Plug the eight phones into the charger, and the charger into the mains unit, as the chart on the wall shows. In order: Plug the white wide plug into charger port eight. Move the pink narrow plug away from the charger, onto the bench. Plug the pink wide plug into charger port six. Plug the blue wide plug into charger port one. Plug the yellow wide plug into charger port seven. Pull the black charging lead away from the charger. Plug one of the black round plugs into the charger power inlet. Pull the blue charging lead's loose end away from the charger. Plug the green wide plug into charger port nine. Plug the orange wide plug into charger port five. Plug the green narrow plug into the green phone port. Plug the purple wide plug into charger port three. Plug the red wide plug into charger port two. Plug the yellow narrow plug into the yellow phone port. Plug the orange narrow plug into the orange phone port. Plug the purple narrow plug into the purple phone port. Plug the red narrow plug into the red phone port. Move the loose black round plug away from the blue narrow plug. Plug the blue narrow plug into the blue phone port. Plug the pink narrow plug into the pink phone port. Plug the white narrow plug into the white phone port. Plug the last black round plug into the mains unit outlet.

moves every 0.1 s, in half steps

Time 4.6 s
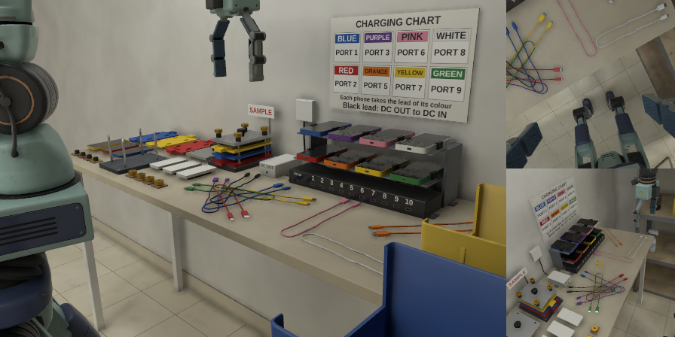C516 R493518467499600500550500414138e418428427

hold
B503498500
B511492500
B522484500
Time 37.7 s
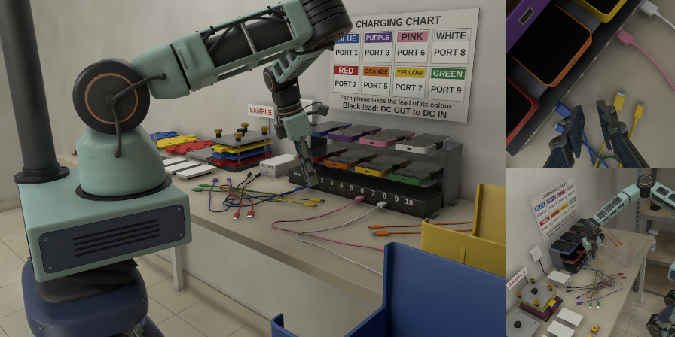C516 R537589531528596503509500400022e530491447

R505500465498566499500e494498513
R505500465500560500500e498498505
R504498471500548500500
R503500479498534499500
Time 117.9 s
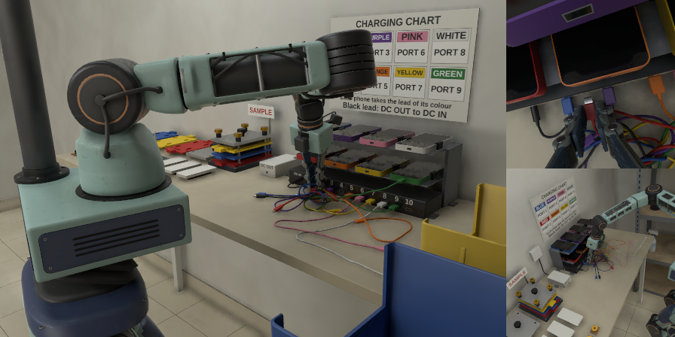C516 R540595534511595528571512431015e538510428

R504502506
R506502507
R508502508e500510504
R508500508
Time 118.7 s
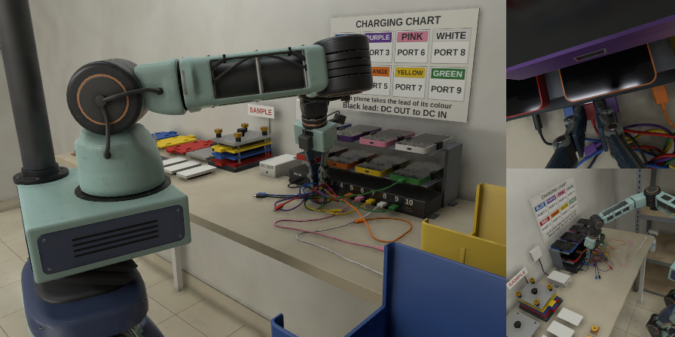C516 R543595537510596527571513431015e538511431

hold
R507502505
R503502503503500497500
R500502500
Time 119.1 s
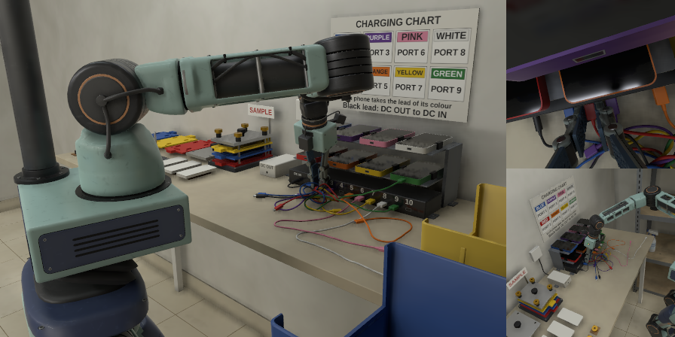C516 R543595537511595528571513431015e538511431

R499502497
hold
hold
R498502499500500500510
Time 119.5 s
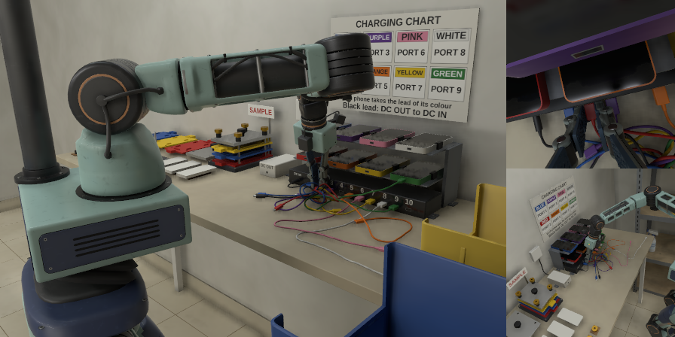C516 R543595537511595529571513431015e538511430

R498502499500500500506
R498500499
hold
R499490497
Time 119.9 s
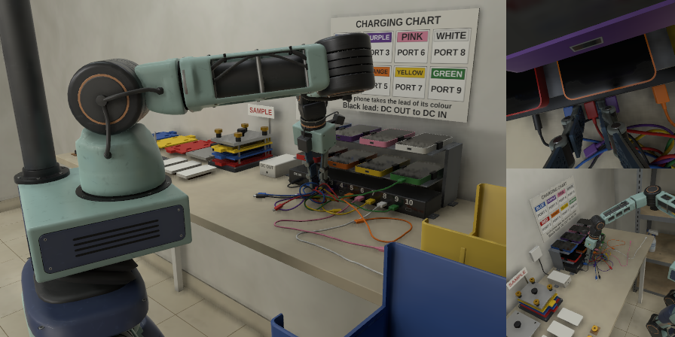C516 R543595536511595529571513431021e538511430

R496476494
R491462490500506500500e500482491
R490452489498514499500e497474497
R493452482496522498497
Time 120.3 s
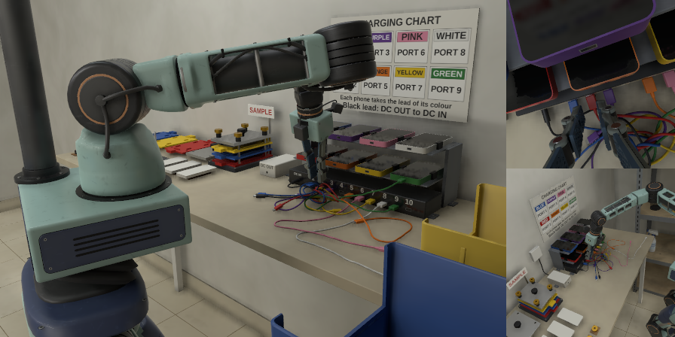C516 R541588534513595528567512427021e538506428

R497462466495530498500
R505474454495534498500
R508486447495534498500e497474477
R511494441495534498500e498480475
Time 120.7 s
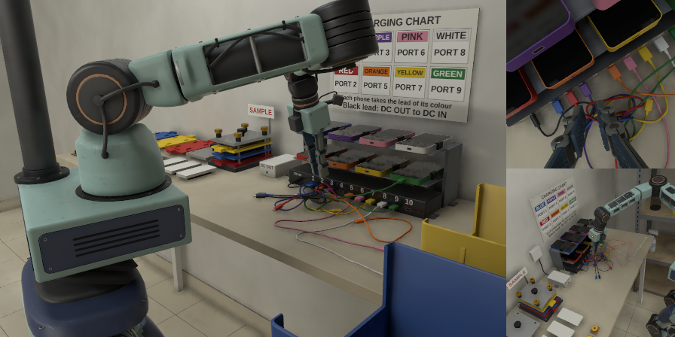C516 R542581523522596519545508411018e537498425

R511500439495534498500e497482477
R513506440495534498500e497486477
R518512440494534499500e497490481
R519518443494534499500e499494488
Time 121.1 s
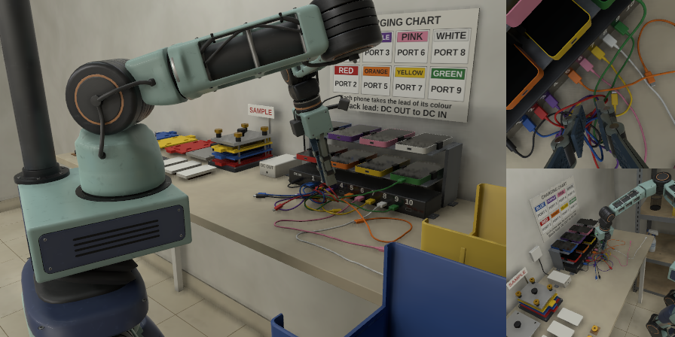C516 R545583510527596509520504402018e536495419

R515524450494532499500e501500494
R512526464494526499500e502506501
R508526477496518500500e502510505
R503520488498510499500e502508501
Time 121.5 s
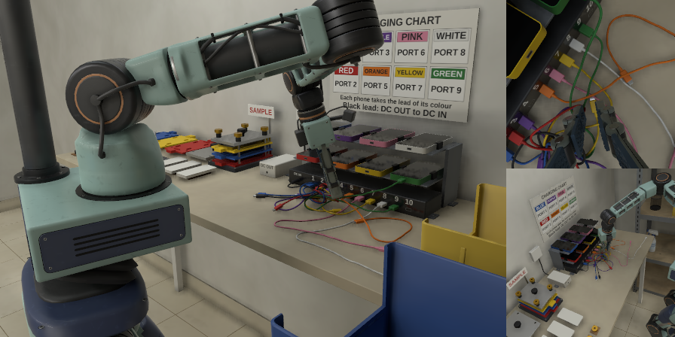C516 R548589503528596501503500400018e536496418

hold
hold
hold
R500512500497500501497
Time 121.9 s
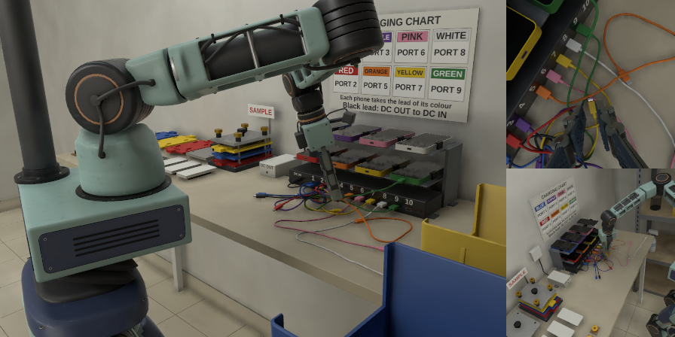C516 R548589502529596500502500400018e536497418

R500526500
R500530500
R501526498
R500522500
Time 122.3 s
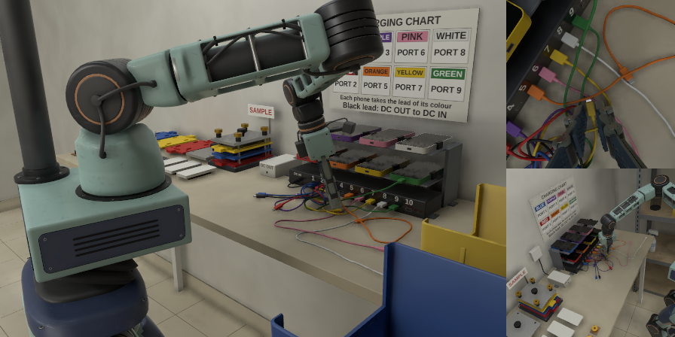C516 R548595502528596499502499400015e537499420

R500520500
R500514500
Re502510501
hold
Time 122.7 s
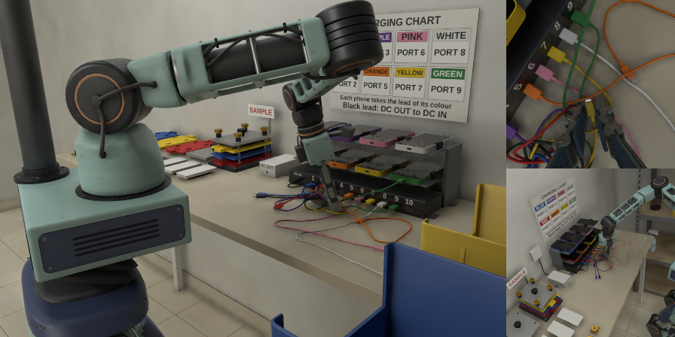C516 R548598502528596500502499400015e537501420

hold
hold
hold
hold
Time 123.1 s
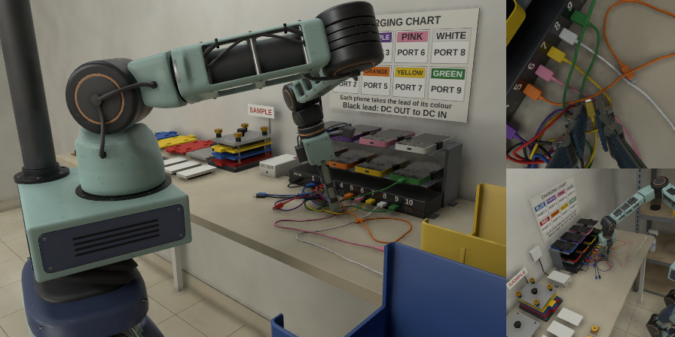C516 R548598502528596500502499400015e537501420

hold
hold
hold
hold
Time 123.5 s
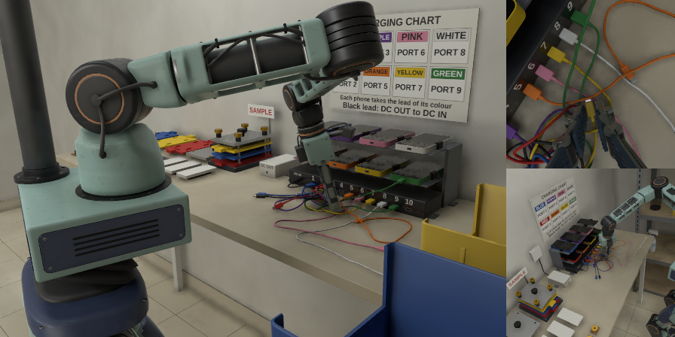C516 R548598502528596500502499400015e537501420

R502502501500504500500
R502504501500506500485
hold
hold
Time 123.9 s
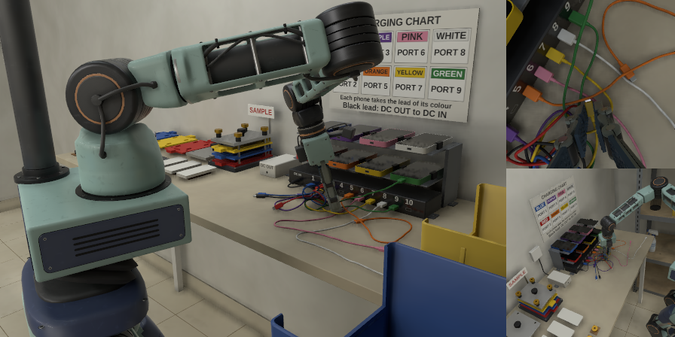C516 R548598502528596499499499400011e537501421

hold
hold
hold
hold
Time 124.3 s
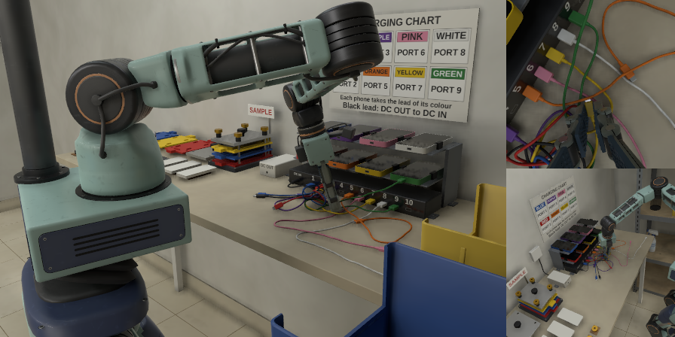C516 R548598502528596499499499400011e537501421

hold
R494492499
R487482499
R489466500500496500500
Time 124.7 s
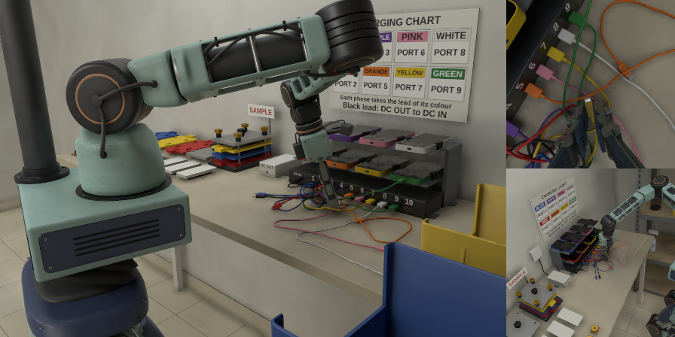C516 R546595502528596499500499400011e537500420

R496458498500490500500e496480485
R501456498499480502500
R503458497499472502500
R507462499500468500500
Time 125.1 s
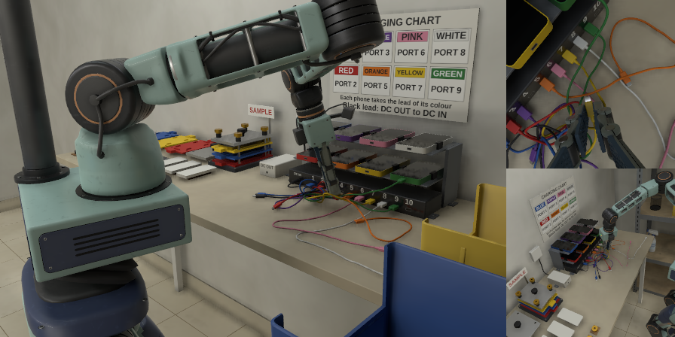C516 R546587502528596503514499401011e536495416

R513466499500468500500
R521468503502468501500e497496468
R529474504500468500500e499504473
R534480508500468500500e500506480
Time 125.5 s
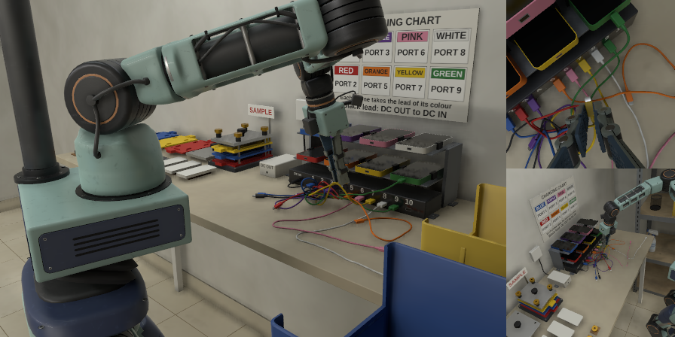C516 R552579503526596511541500409011e535493409

R534486513500466500500e501510487
R536490518500466500500
R535494520500468500500
R527498518501470498500
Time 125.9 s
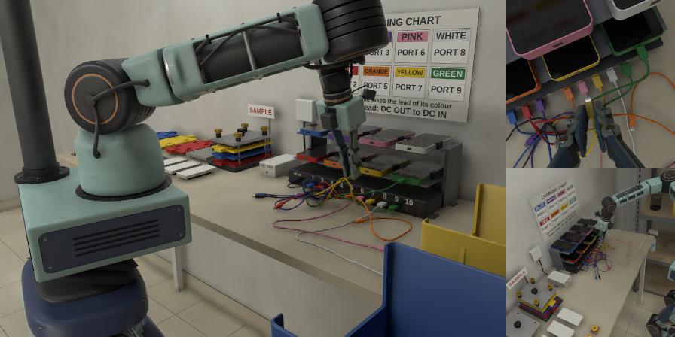C516 R559577507521596517562500422011e536495408

R520500513501476498500
R519500513500484500500
R516502514500490500500
R516502514e504512511
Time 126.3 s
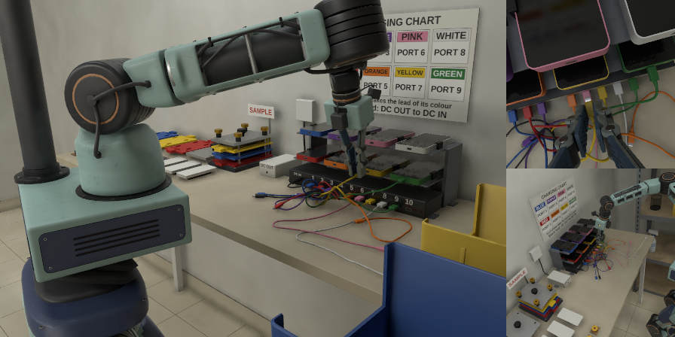C516 R563578509520596519571500429011e536497409

R516500514
R511500509
R503500503
hold
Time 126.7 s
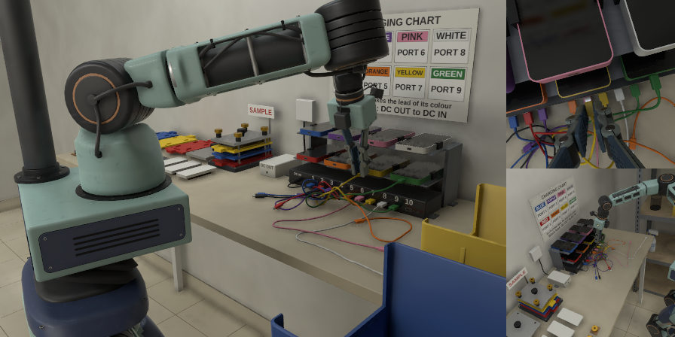C516 R565578511520596520570500429011e537499411

hold
R505498502
R508498506502500501500
R508498508
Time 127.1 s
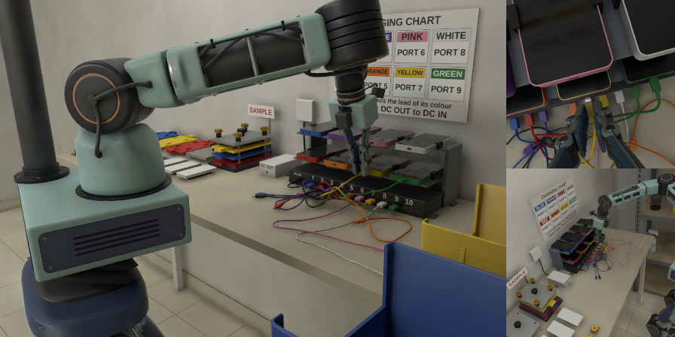C516 R566577512520596520570501429011e537499412

R508500508
R509500508
R510500511
R512500512
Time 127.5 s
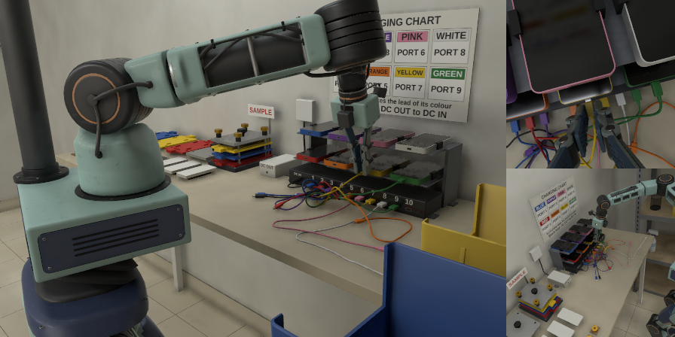C516 R567577513519596519570501429011e537499414

R514500513
R514500513
hold
R507500505
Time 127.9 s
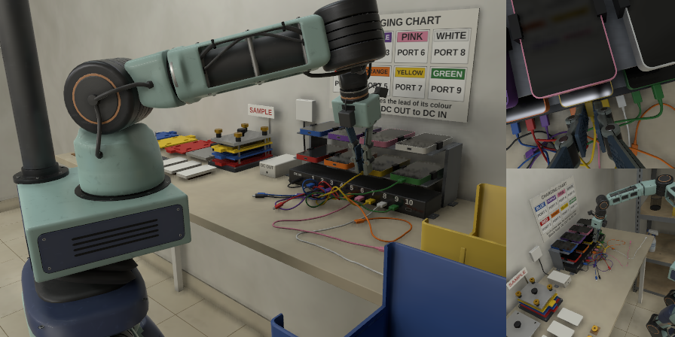C516 R567577514519596519570501429011e537499415

R503500503
R500500500
R498500499
hold
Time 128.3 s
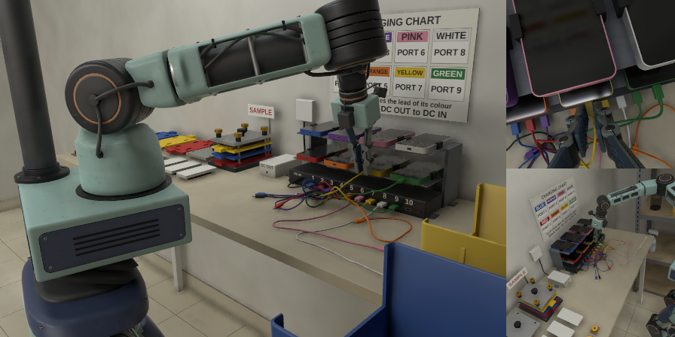C516 R567578514520596520570500429011e537499414

R499500497
hold
hold
R498500499500500500510
R498498499498500499508e501506498
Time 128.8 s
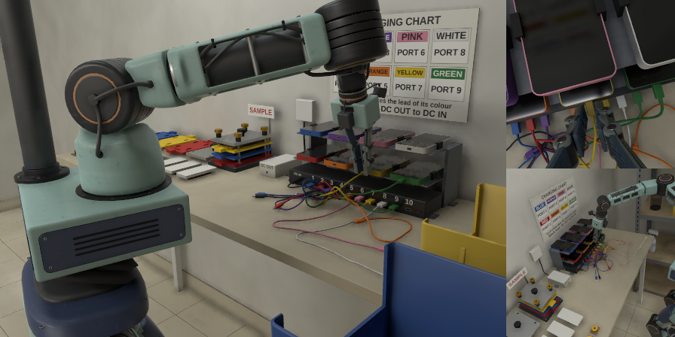C516 R567577513520596521571501429018e537499413

Re501506503
R500500500
R497492497
R494478493
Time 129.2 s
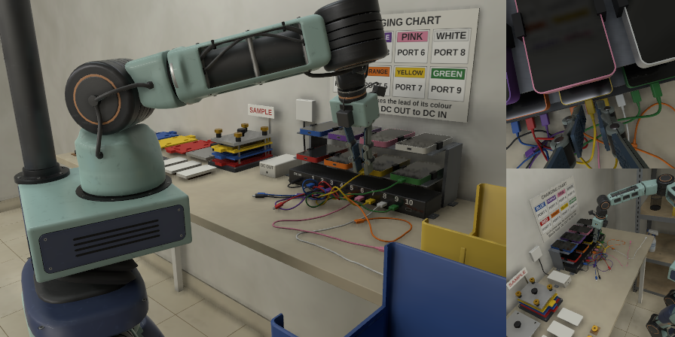C516 R567577513520596520571500429019e537499413

R490472487500490500500
R485478480499474502500
R483488475499454502500e498510460
R482494472497438501500e500524456
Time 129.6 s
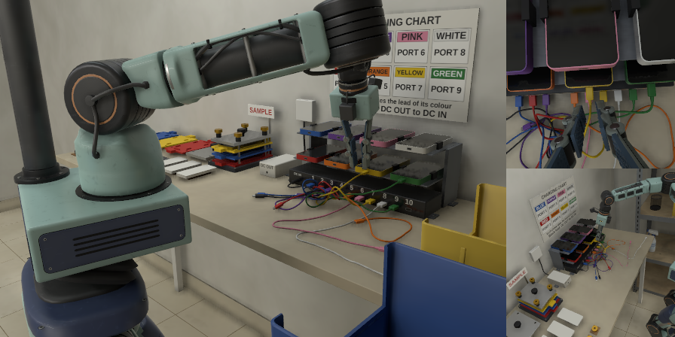C516 R563572508514596524586500450019e536498407

R481500468497430503500e500528461
R480502467497428503500e499526467
R480502467497428501497e499530471
R480502467497426501500e500528480
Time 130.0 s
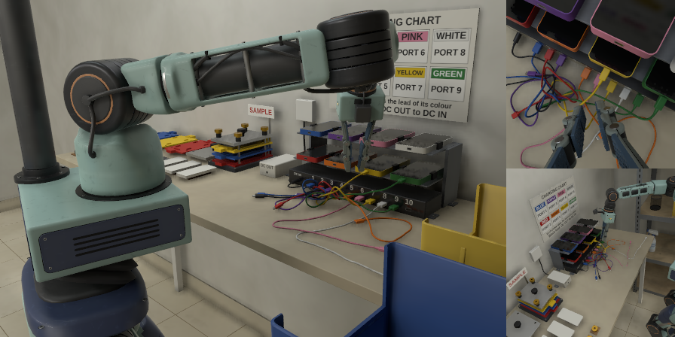C516 R559572501499597526600500503016e536504399

R480508465496428500500e501526487
R481512463496426500500
R482516461496426498500
R484516462496426498500e500518496
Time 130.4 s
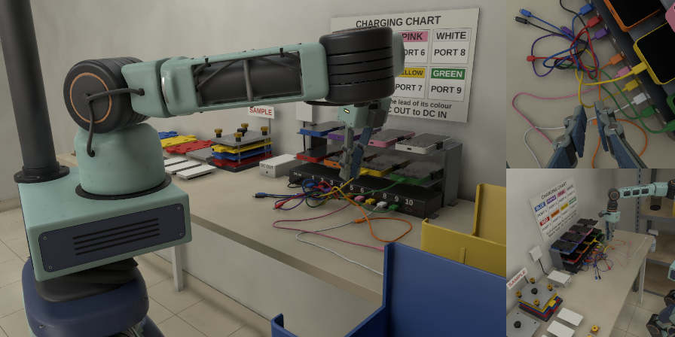C516 R555574493487597520583500556016e536508396

R486516463496426498500e502522501
R489516467498428499500e503520503
R491520472499426497500e504514511
R498526479497426497500e505516518
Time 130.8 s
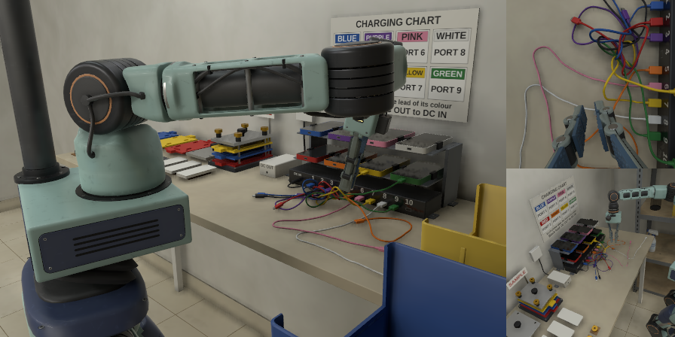C516 R552578486480598509541499591016e536513396

R506530487497426497500e507516529
R510532493500426496500e507516529
R512530497500430496500e507516529
R515530500500432496500
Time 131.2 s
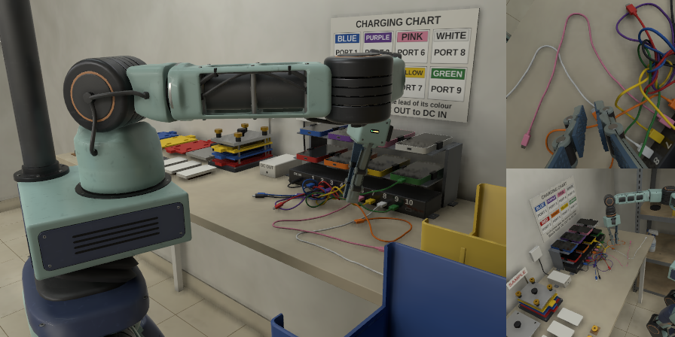C516 R555585484481598498487499599016e538517402

R513530501499446497500
R508520501501462498500
R506510501501478498500
R502504501501492498500
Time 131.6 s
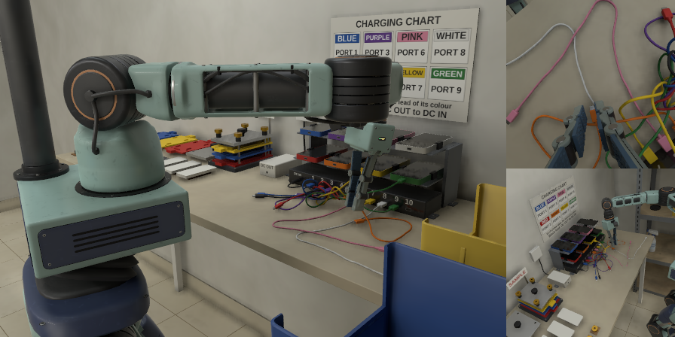C516 R557589485483598494462499593016e538517407

R500500500
hold
hold
R500514500
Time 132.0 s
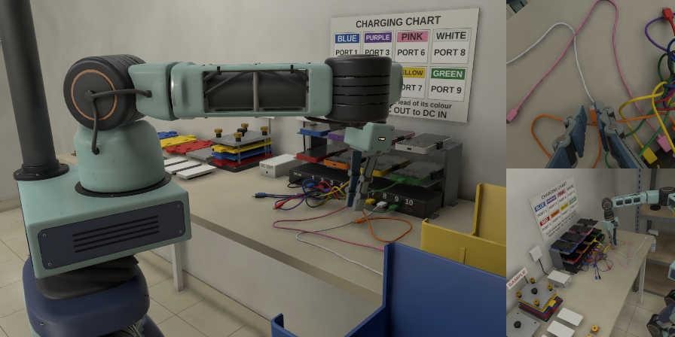C516 R557589485483598494463499593016e538517406

R498528499
R504532502
R511524505499500497500
R518514508
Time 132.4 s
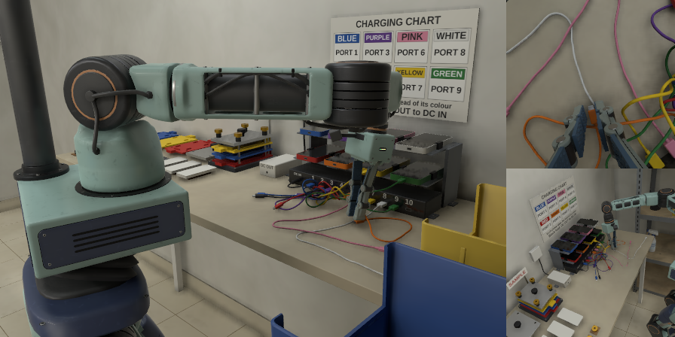C516 R558595485484598493463500593016e538519407

R523508508
R517510505e500512509
R507514503
hold
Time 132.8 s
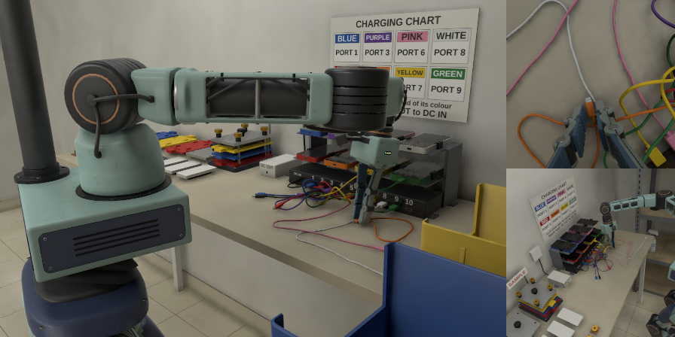C516 R561597486484598493463500593016e539521410

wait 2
R502504501
R501504503500500500484
R501504503
hold
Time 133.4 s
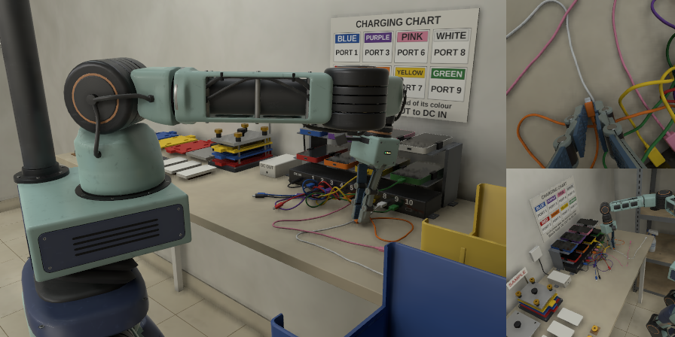C516 R561598487484598493462500593012e539521410

hold
hold
hold
hold
R503504499500500500500
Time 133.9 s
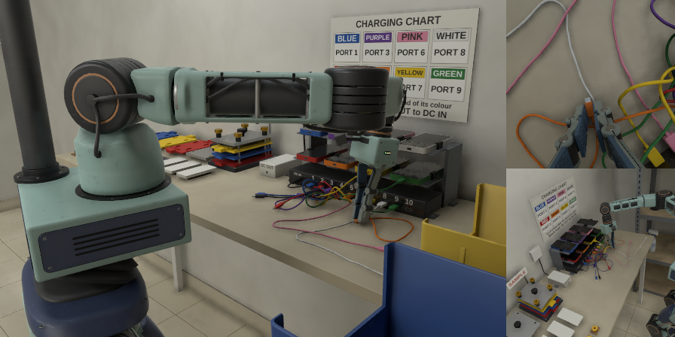C516 R561598487484598494462500593011e539521410

hold
hold
R501486498
R499470497500504500500
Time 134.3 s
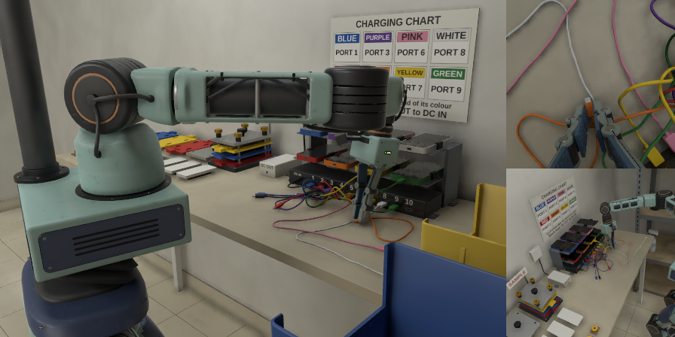C516 R561597487484598494462500593011e539521410

R490460498500518500500
R480460496500538500500e498486475
R467458494500558500500
R458458497500570500500
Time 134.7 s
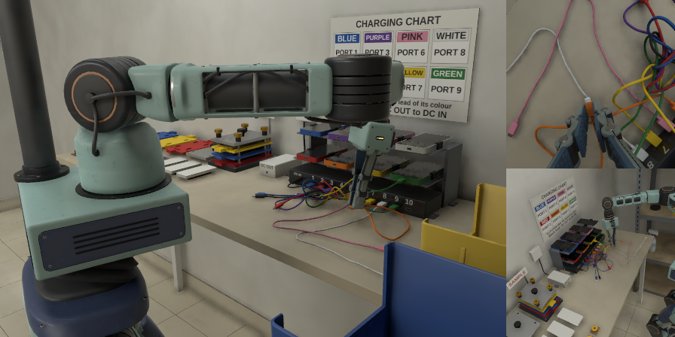C516 R557588486483599498489500599011e538516404

R458462506499574502500e493480466
R460466517501576503500e494486478
R461472529501576503500e496486485
R463472534500576500500e497478492
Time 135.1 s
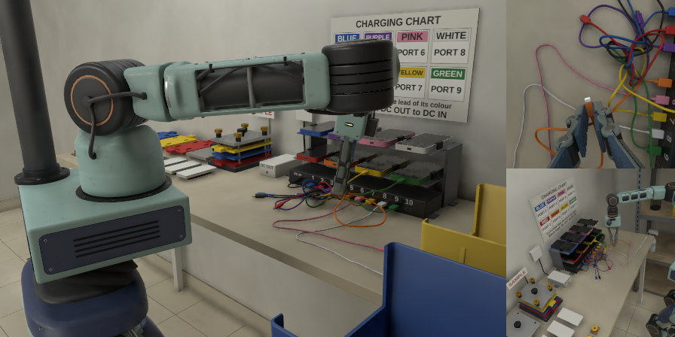C516 R547580489485599508545500589011e537512398

R467476536500576500500e497474497
R471482535501572503500e497474501
R478486545501566503500e501476518
R484492556500562500500e504480535
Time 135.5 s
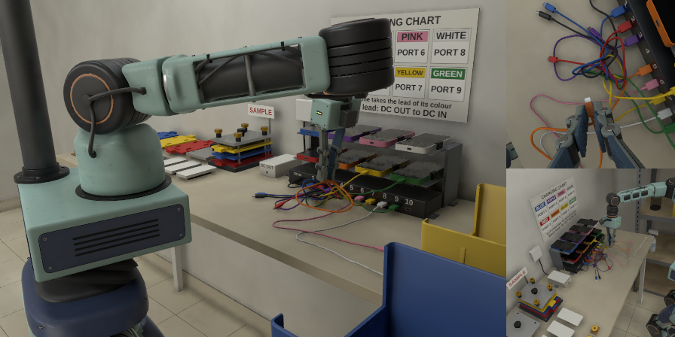C516 R541576498491599514585500552011e536506400

R489498559500564500500e505482544
R495500557502572501500e503480543
R498500554503576499500e501478546
R498502554503578499500e500478550
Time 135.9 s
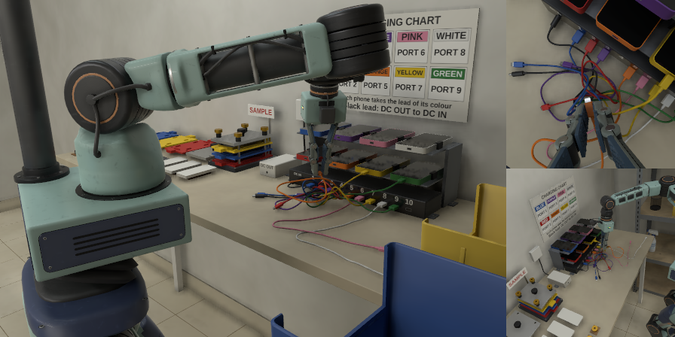C516 R539575510499599517600500502011e537501411

R505504557500576500500e498480558
R514506558500576500500e497486571
R520506553501572498500e495488566
R522506540503564499500e494492552
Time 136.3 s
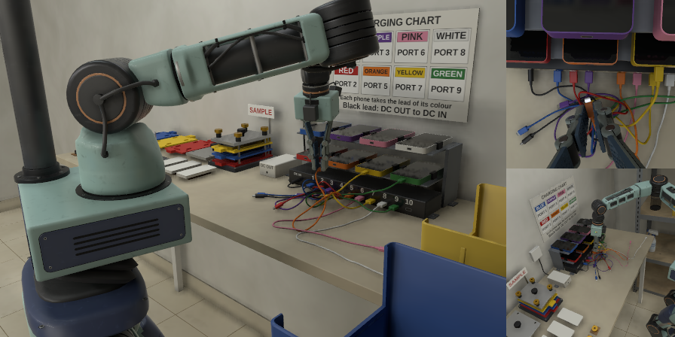C516 R542577523509599514585500447011e536498425

R520506529503544499500e495498535
R517504521503524499500
R514502517500512500500
R514500517
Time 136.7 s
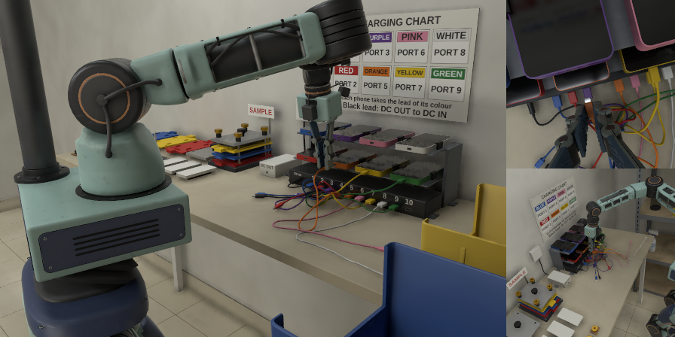C516 R546578527512599512571500429011e536498432

R510502511
hold
hold
hold
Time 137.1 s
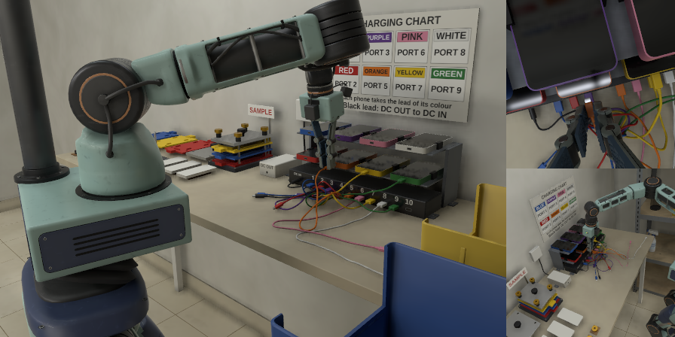C516 R547578529512599512570500429011e535498434

R505498502503500503500
R510496507504500506500
R510496507505500504500
R508498508
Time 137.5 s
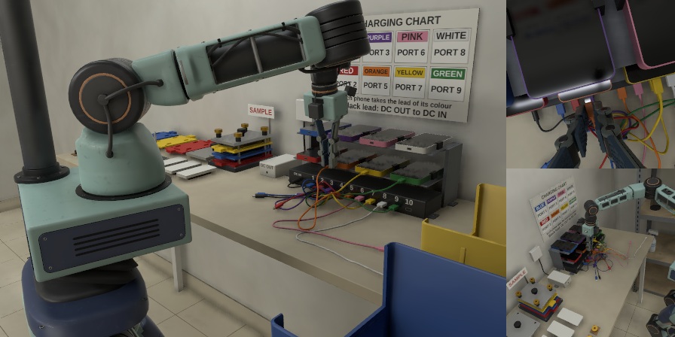C516 R549577530509599514570504429011e536499433

R509500508
R510500511
R512500512
R515500515
